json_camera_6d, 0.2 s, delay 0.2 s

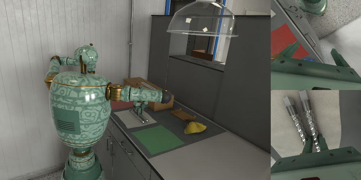R 37 204 1568, -5 94 34, 88 -12 46, 22. L -385 -18 1665, -5 94 34, -96 -14 24, 110. Base. Camera 1644, 5 -94 -34
{"right": {"position": [0.037, 0.204, 1.568], "rotation": [-0.471, -0.322, 0.822, 0.881, -0.116, 0.459], "gripper": 0.022}, "left": {"position": [-0.385, -0.018, 1.665], "rotation": [-0.276, 0.317, -0.908, -0.960, -0.139, 0.243], "gripper": 0.110}, "base": [0.000, 0.000, 0.000]}

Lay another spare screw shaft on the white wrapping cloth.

{"right": {"position": [0.038, 0.204, 1.568], "rotation": [-0.471, -0.322, 0.821, 0.880, -0.116, 0.460], "gripper": 0.037}, "left": {"position": [-0.385, -0.018, 1.665], "rotation": [-0.276, 0.317, -0.907, -0.960, -0.139, 0.243], "gripper": 0.110}, "base": [0.000, 0.000, 0.000]}
